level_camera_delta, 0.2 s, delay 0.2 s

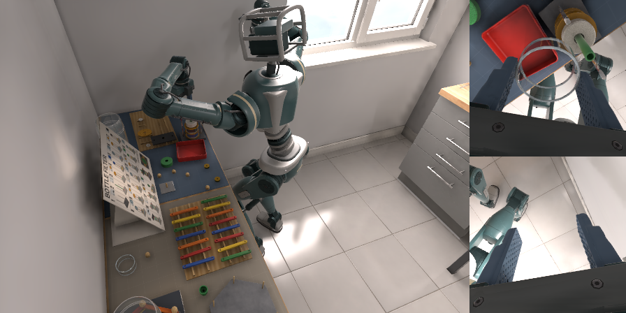R 101 639 1498, -17 98 -1, -8 0 100, 60. L -218 754 1122, 1 100 0, 53 0 85, 63. Base. Camera 979, 1 69 72, 100 -2 0

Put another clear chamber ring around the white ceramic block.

R500500500 L504501518500500501495
